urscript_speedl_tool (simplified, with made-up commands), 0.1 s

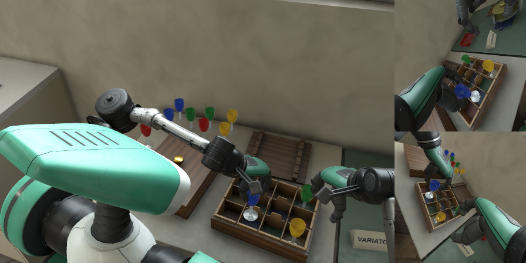R 269 640 459, 1 100 0, -20 0 98, 53, tips 15 13 124, 24 80 125, 7 81 125, -10 41 66, -21 39 59. L 122 706 548, 0 100 -1, -83 0 -56, 33, tips 15 -22 124, 24 -69 125, 6 -70 126, -10 -43 56, -22 -42 50. Base. Camera 880, -2 66 75, 100 4 0

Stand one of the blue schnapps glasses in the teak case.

right: speedl(in_tool([0.000, 0.000, 0.000, 0.00, 0.00, 0.00]), a=5)
right: rq_move(115)
right: set_thumb([0.000, 0.000, 0.000])
right: set_index([0.000, 0.000, 0.000])
right: set_middle([0.000, 0.000, 0.000])
right: set_ring([0.000, 0.000, 0.000])
right: set_little([0.000, 0.000, 0.000])
left: speedl(in_tool([0.000, 0.000, 0.000, 0.00, 0.00, 0.00]), a=5)
left: rq_move(209)
left: set_thumb([0.000, 0.000, 0.000])
left: set_index([0.000, 0.000, 0.000])
left: set_middle([0.000, 0.000, 0.000])
left: set_ring([0.000, 0.000, 0.000])
left: set_little([0.000, 0.000, 0.000])
set_base([0.000, 0.000, 0.00])
